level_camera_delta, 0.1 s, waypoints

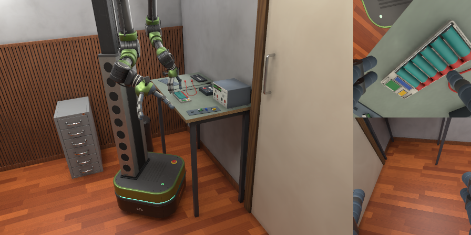R -113 430 973, 41 65 -64, -84 0 -54, 126, tips 0 -75 146, 12 74 147, -12 74 147. L -40 582 1659, 10 98 -15, 53 8 84, 94, tips 0 56 145, 12 -55 146, -12 -55 146. Base. Camera 648, -3 43 90, 100 6 0

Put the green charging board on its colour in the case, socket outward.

R501500500500500500500 L549490421459392512464t500480489i500520488m500520488 B500500500
